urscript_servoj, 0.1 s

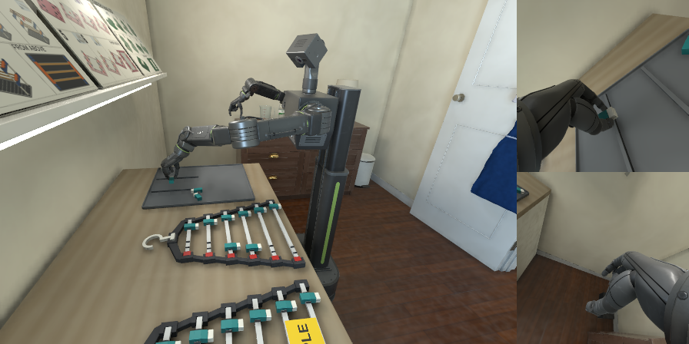R joints 112 104 -93 134 72 -80 45, 379 -412 223, 0 0 -100, 96 -26 0, 36, tips 13 6 105, 12 72 106, 5 36 62, -8 34 56, -18 33 50. L joints 88 28 -103 78 54 -63 76, 659 144 65, -1 0 -100, -97 -23 1, 6, tips 13 -26 104, 13 -51 105, 6 -38 53, -9 -35 47, -18 -35 43. Torso joints 692. Base. Camera 390 1075 523, -10 -90 -42, -99 10 4
servoj([1.9523, 1.8198, -1.6213, 2.3400, 1.2645, -1.4030, 0.7793]) # right
rq_move(142) # right
set_thumb([0.013, 0.006, 0.105]) # right
set_index([0.012, 0.072, 0.106]) # right
set_middle([0.005, 0.036, 0.062]) # right
set_ring([-0.008, 0.034, 0.056]) # right
set_little([-0.018, 0.033, 0.050]) # right
servoj([1.5285, 0.4962, -1.7903, 1.3535, 0.9459, -1.0948, 1.3264]) # left
rq_move(235) # left
set_thumb([0.013, -0.026, 0.104]) # left
set_index([0.013, -0.051, 0.105]) # left
set_middle([0.006, -0.038, 0.053]) # left
set_ring([-0.009, -0.035, 0.047]) # left
set_little([-0.018, -0.035, 0.043]) # left
set_torso([0.692])
set_base([0.000, 0.000, 0.0000])

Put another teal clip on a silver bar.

servoj([1.9529, 1.8211, -1.6203, 2.3421, 1.2644, -1.4047, 0.7800]) # right
rq_move(141) # right
set_little([-0.018, 0.033, 0.049]) # right
servoj([1.5299, 0.4983, -1.7895, 1.3573, 0.9461, -1.0957, 1.3268]) # left
rq_move(255) # left
set_thumb([0.014, -0.037, 0.101]) # left
set_index([0.015, -0.040, 0.102]) # left
set_middle([0.005, -0.038, 0.053]) # left
set_base([0.005, 0.043, 0.1132])
